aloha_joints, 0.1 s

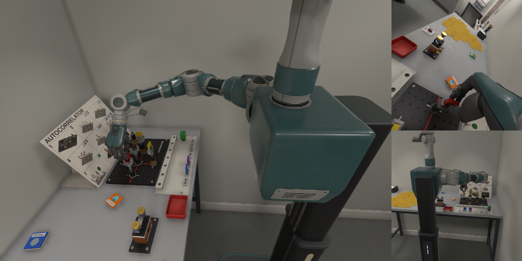R joints 78 49 -87 70 118 -68 -74, 594 -220 139, 0 -3 -100, 8 100 -3, 10, tips 15 31 125, 24 55 127, 6 57 124, -10 43 56, -22 42 51. Torso joints 799. Base. Camera 207 386 698, 10 -81 -57, -99 -9 -5
[1.361, 0.856, -1.514, 1.215, 2.066, -1.192, -1.286, 0.10, 0.015, 0.031, 0.125, 0.024, 0.055, 0.127, 0.006, 0.057, 0.124, -0.010, 0.043, 0.056, -0.022, 0.042, 0.051, 0.799, 0.000, 0.000, 0.000]

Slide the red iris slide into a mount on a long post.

[1.362, 0.859, -1.514, 1.219, 2.065, -1.191, -1.280, 0.22, 0.015, 0.029, 0.125, 0.024, 0.064, 0.126, 0.006, 0.061, 0.125, -0.010, 0.043, 0.060, -0.022, 0.041, 0.055, 0.799, 0.000, 0.000, 0.000]
